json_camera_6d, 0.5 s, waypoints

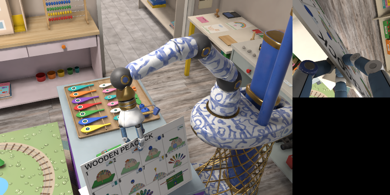R -28 171 1112, 21 93 30, -48 36 -80, 0, tips 0 -7 146, 9 5 147, -6 2 146. Base. Camera 1140, 2 -78 -62
{"arm": {"position": [-0.028, 0.171, 1.112], "rotation": [0.853, -0.028, -0.522, -0.478, 0.365, -0.799], "gripper": 0.000, "thumb": [0.000, -0.007, 0.146], "index": [0.009, 0.005, 0.147], "middle": [-0.006, 0.002, 0.146]}, "base": [0.000, 0.000, 0.000]}

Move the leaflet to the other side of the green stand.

{"arm": {"position": [-0.102, 0.209, 1.081], "rotation": [0.516, 0.214, -0.829, -0.857, 0.118, -0.502], "gripper": 0.012, "thumb": [0.000, 0.009, 0.136], "index": [-0.014, -0.008, 0.131], "middle": [0.015, -0.009, 0.130]}, "base": [0.000, 0.000, 0.000]}
